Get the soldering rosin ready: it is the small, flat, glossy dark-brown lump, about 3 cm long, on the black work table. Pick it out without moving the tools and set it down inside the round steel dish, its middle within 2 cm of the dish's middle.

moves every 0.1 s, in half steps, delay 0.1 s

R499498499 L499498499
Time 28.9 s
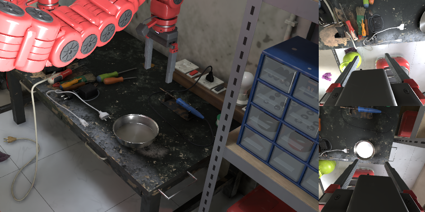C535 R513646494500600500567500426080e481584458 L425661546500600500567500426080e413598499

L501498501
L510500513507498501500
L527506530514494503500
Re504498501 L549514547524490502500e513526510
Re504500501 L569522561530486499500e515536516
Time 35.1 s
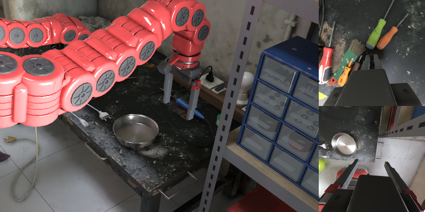C535 R528656467500600500567500426080e494589431 L459711573510593534595500470012e417633517

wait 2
L500498500500500500505
hold
R499496499
hold
R497496497
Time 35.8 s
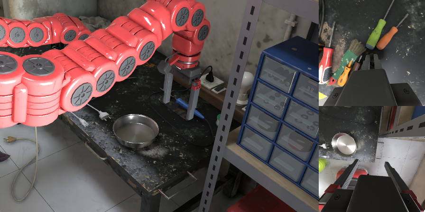C535 R528656467500600500567500426080e494589431 L459711573510593534595501470012e417633517

hold
hold
hold
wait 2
L497484500
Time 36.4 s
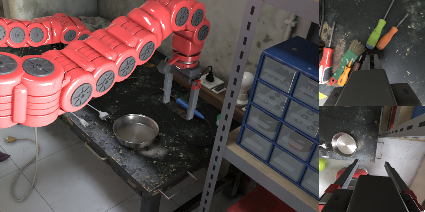C535 R528656466500600500567500426080e494589430 L459711573510593534595501470012e417633517

L497468500
L499444499
L503426497501502499500
L516416479500514500500
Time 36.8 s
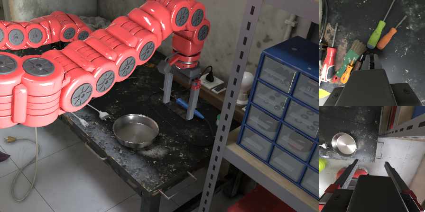C535 R528656466500600500567500426080e494589430 L459705573511593534595500470012e417633514

L529420455500528500500
L546444427500538500500
L557470407500542500500
L565492397501542501500
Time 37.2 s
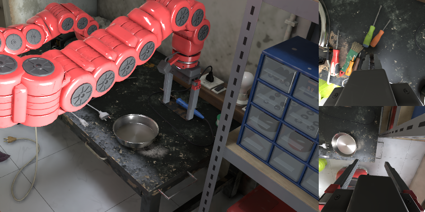C535 R528656466500600500567500426080e494589430 L464693565517593532589499455012e419632505

L565498392501544501500
L565498392500544500500
L563496393500544500500
L562498392500542500500
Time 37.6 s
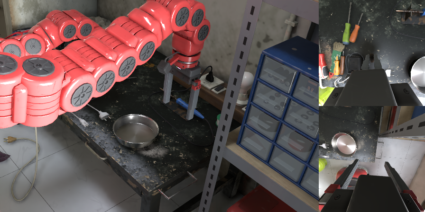C535 R528656466500600500567500426080e494589430 L474693548523593528576500435012e422634495

L562498392500542500500
L560498390500544500500
L563498390497544500500
Re504500501 L562500392499544499500e520482466
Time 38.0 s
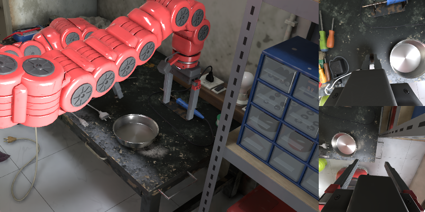C535 R528656466500600500567500426080e494589430 L486693529529593521557501418012e426633485

L560502393499542499500
L553504403499538499500
R497496500 L546508416499530499500
L535508438499518499500
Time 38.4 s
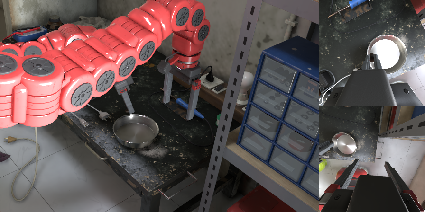C535 R528656466500600500567500426080e494589430 L498694509533594512532500405012e430630478

L524508454
L513500476
hold
hold
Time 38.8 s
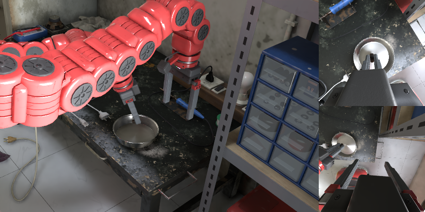C535 R528656466500600500567500426080e494589430 L502696501534593509526500404012e432630477

L500496500
hold
L500498500
L497508500
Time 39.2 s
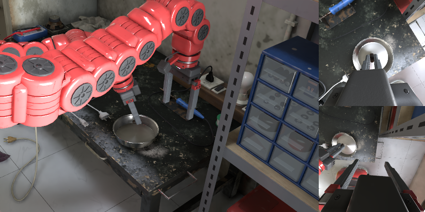C535 R528656466500600500567500426080e494589430 L502696501535593509526500404012e432630477

L496520499
L494532497
L494542497
L496542499
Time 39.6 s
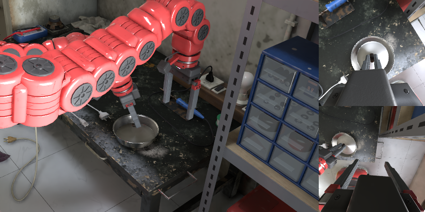C535 R528656466500600500567500426080e494589430 L502701501534594509526500404012e431632477

L497536500
L497526500
L496520499
L499510499
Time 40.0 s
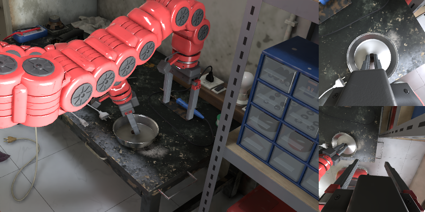C535 R528656466500600500567500426080e494589430 L501707501534593509526500404012e431634479

L500504500
hold
hold
L499498501500500500521
hold
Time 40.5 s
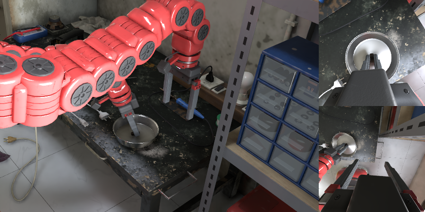C535 R528656466500600500567500426080e494589430 L501708501534593509526500404012e431634479

hold
hold
hold
L499498499
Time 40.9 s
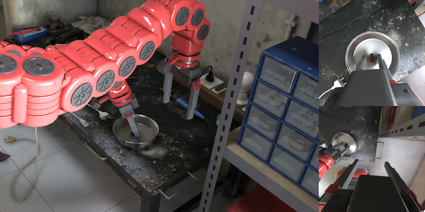C535 R528656466500600500567500426080e494589430 L501708501534593509526500404033e431634479

L499496499
L496486499
L496472499
L492450497
L487430496
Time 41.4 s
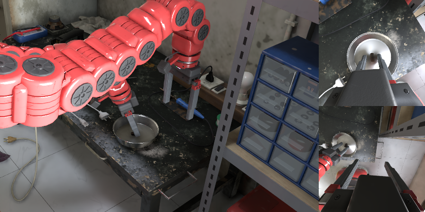C535 R528656466500600500567500426080e494589430 L501704501535593509526500404033e430634477

L484412496
L483410494
L486422494
L489438497
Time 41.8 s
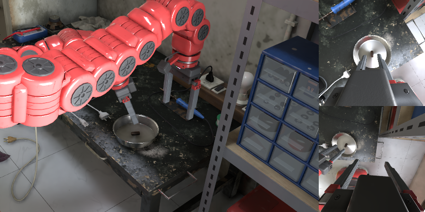C535 R528656466500600500567500426080e494589430 L498691500535593509527499404033e430630472

L493464499
hold
L499494499
hold
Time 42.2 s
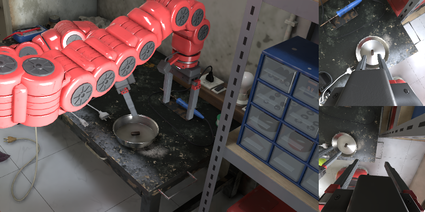C535 R528656466500600500567500426080e494589430 L497685500535593509527500404033e431627470

hold
hold
hold
hold
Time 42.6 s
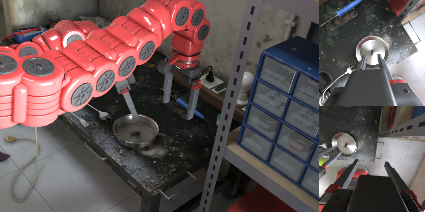C535 R528656466500600500567500426080e494589430 L497685500534593509526500404033e431627470

hold
hold
hold
hold
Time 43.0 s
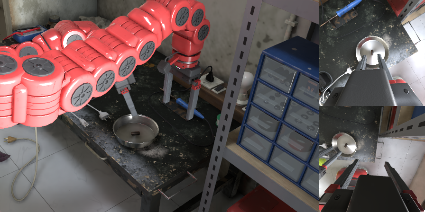C535 R528656466500600500567500426080e494589430 L497685500534593509526500404033e431627470

done
